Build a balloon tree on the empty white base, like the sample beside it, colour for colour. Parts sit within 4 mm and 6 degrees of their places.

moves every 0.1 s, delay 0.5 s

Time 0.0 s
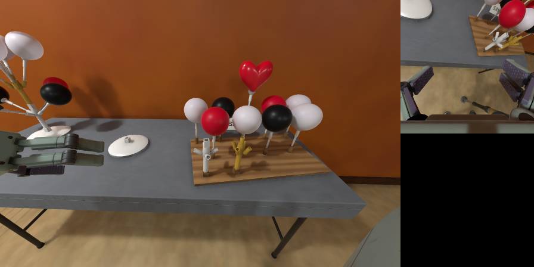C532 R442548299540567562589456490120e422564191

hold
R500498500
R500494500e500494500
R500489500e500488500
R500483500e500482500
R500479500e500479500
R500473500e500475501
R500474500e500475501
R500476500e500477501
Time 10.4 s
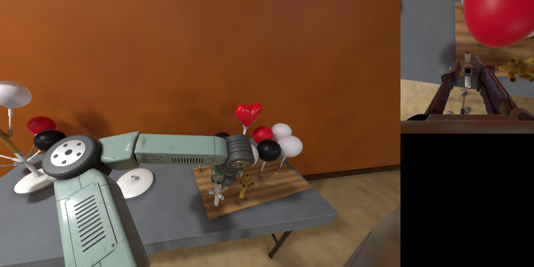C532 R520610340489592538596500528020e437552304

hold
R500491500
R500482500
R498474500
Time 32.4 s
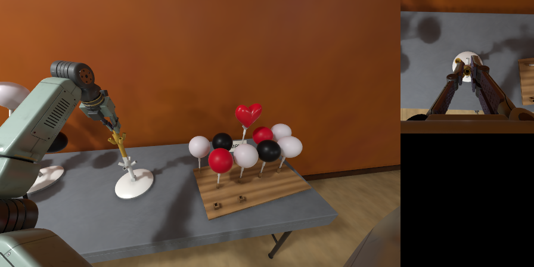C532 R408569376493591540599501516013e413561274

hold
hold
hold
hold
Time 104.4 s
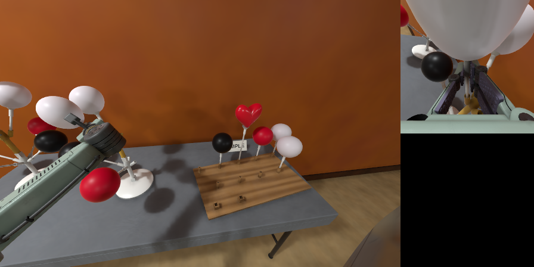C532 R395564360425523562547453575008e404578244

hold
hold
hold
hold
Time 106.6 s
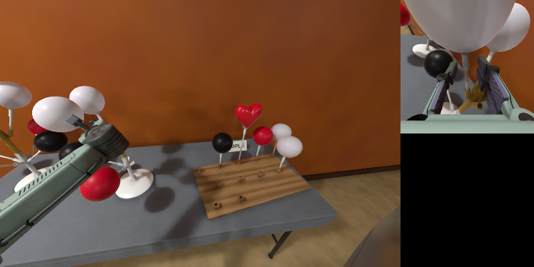C532 R400562356425523562547453574034e404577243

R554508512494509500500
R554510513494509500500
R554511514494510500500e508487534
R555511514494511500500e511477530
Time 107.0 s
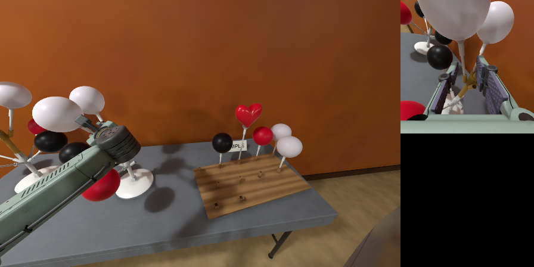C532 R414562353428526565551456574034e405574246

R555511513494511500500e514471528
R555512512494511501500e515479532
R555513512495511501500e516489536
R555513511495511501500
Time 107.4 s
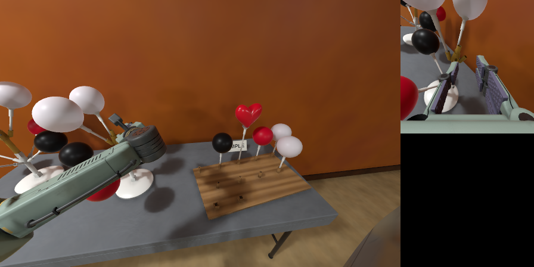C532 R437566358437531571561462570035e407569260

R555514510496512501500
R554514509497512502500
R555515509497512502500
R555515509497512502500
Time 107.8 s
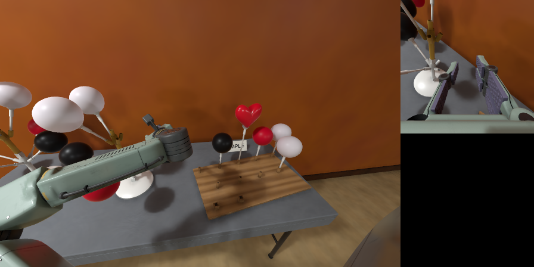C532 R460571364448537578571468562035e413560274

R554517508498513502500
R554518507499513503500
R555519506500514503500
R554519506501514503500
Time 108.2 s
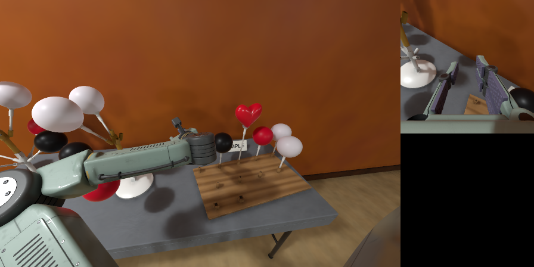C532 R484577368461540583582474551034e422558290

R552520507501513503500e527501525
R552521507502514503500
R551521507502514503500
R552523508503514504500
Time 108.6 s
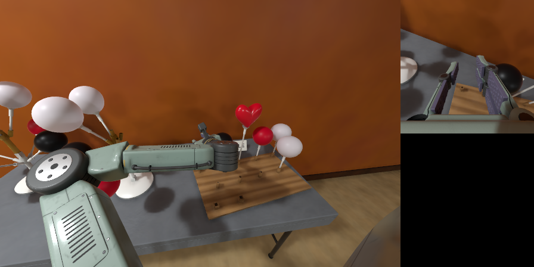C532 R507584372475540588591478535035e433558303

R550524510503514504500e526519521
R551525511504515503500
R549525513504515503500
R549526515504514504500
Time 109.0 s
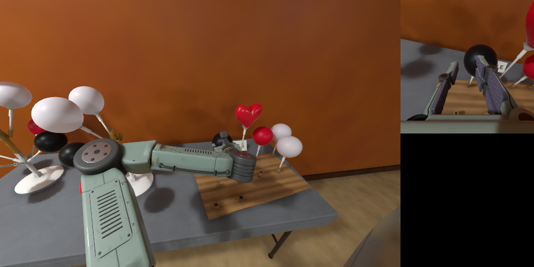C532 R529593375491537593597482516034e445560314

R547527518504514504500
R546527520505514503500
R544527523504513503500
R543527526504512503500
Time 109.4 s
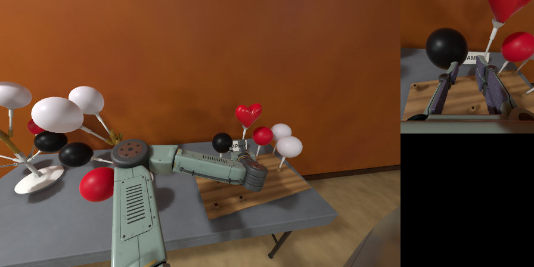C532 R551604380508532595599488496034e457567323

R539525530504511503500e524513507
R534523531503509502500
R528518531502507502500
R521513528501505501500
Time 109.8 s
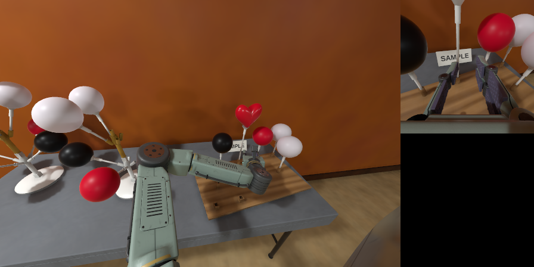C532 R571615388524527593597494476034e468574328

R513509523
R507505517
R503502510
hold
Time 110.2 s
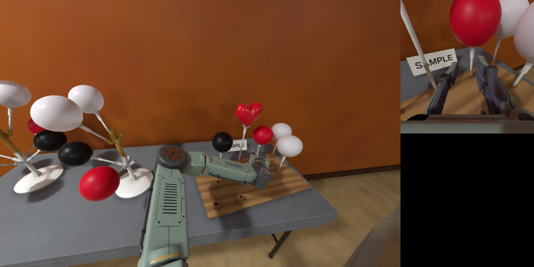C532 R586624400535524591593499464035e480579331

hold
hold
hold
R502501506
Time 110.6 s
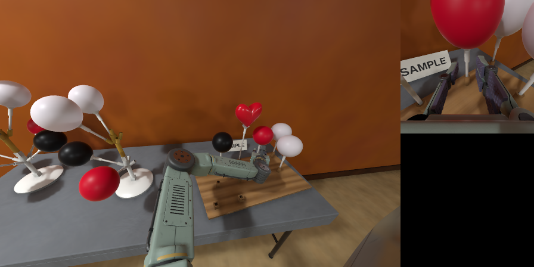C532 R590626408537524590592500462034e484582332

R505503512
R508506517501501500500
R509507520501501501490
R508506521
R508504519
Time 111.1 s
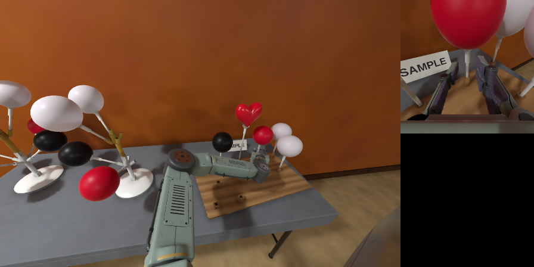C532 R590627409537523590592500462034e485583332

R507504516
R506503512
hold
hold
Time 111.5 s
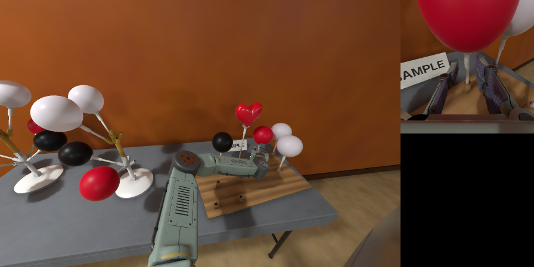C532 R594629417538523590592501461031e490585332

R500500500
R500500500500500500476
hold
R500500500
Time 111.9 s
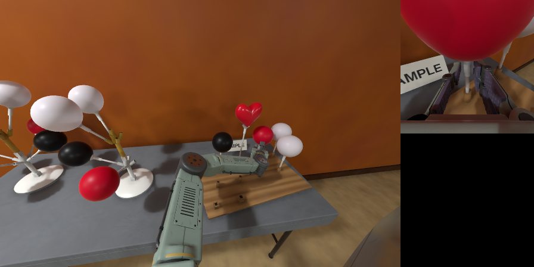C532 R596630422538523590592501461024e494587332

hold
hold
hold
hold
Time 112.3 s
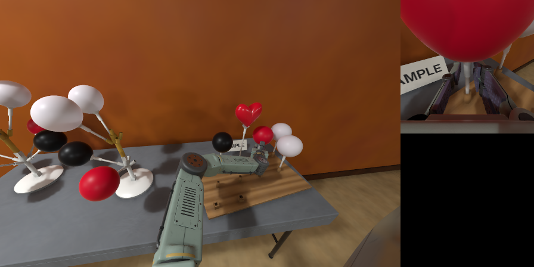C532 R596630422538523590592501461020e494587332

hold
hold
hold
R500491500
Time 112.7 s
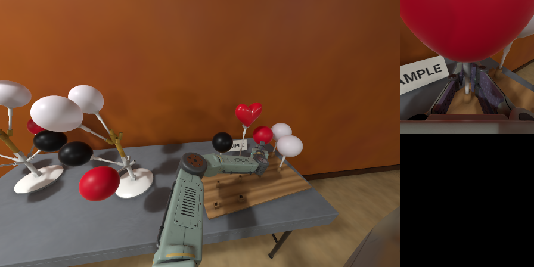C532 R596630422538523590592501461011e494587332

R500481500
R500473500
R500472499
R499472498e496477499
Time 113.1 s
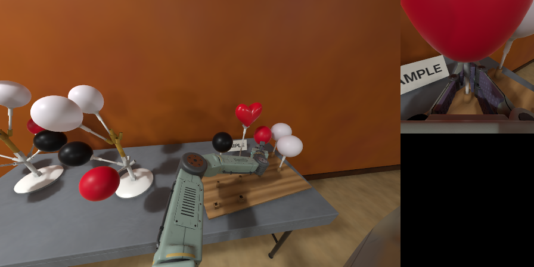C532 R596630422538523590592501461009e494587332

R498474495501500501500
R495478484501498505500
R492481471502497509500
R487484460502496513500
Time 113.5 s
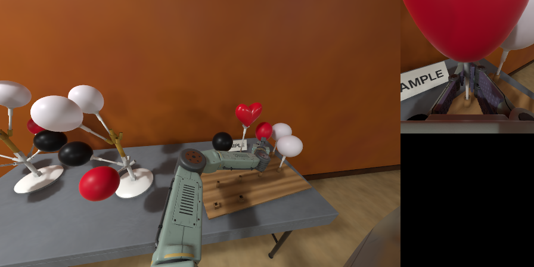C532 R596621422538523590592501461008e493581332

R481487453502494514500
R475489452500493514500
R470489452498492513500e488475493
R465489457496491511500e483484494
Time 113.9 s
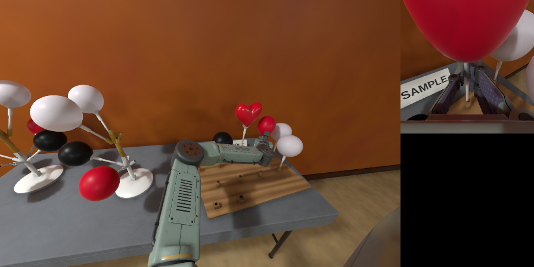C532 R594611415535524591593507463008e491570331

R460490461495490509500e478494496
R454491468493489507500e473500496
R450491474492488505500
R446491480491488503500
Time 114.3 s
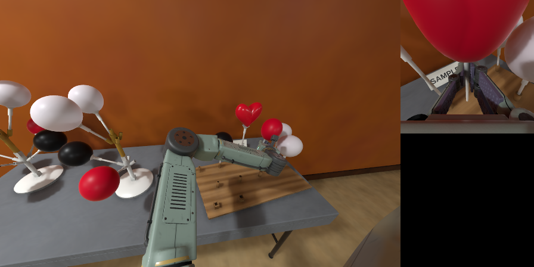C532 R584605395522529593592525471008e486558329

R444491486490487502500
R441492492490487501500
R442493496490487500500
R441494500490487499500
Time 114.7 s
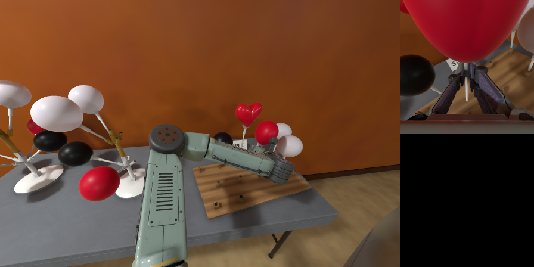C532 R565601380505539592593533481008e475556326

R442495504491487499500
R443496507491488499500e466497479
R442496509491488498500e467497477
R441496510492488498500
